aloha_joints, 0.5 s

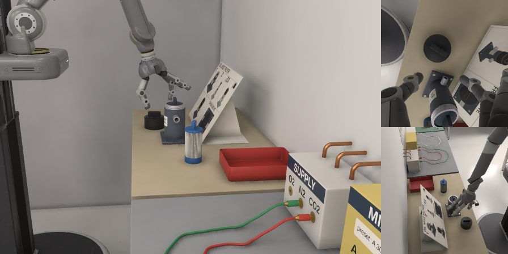R joints -8 31 7 128 -29 9 17, 525 120 140, 24 6 -97, 90 35 25, 84, tips 0 -62 176, 30 125 157, 0 46 178, -30 125 157. Torso joints 882. Base. Camera 430 -1439 508, 14 94 -30, 99 -14 2
[-0.141, 0.539, 0.123, 2.236, -0.515, 0.150, 0.302, 0.55, 0.000, -0.062, 0.176, 0.030, 0.125, 0.157, 0.000, 0.046, 0.178, -0.030, 0.125, 0.157, 0.882, 0.000, 0.000, 0.000]

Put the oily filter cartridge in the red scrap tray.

[-0.255, 0.471, -0.084, 2.361, -0.148, -0.151, 0.697, 0.35, 0.000, -0.042, 0.176, 0.030, 0.124, 0.157, 0.000, 0.033, 0.178, -0.030, 0.124, 0.157, 0.882, 0.000, 0.000, 0.000]
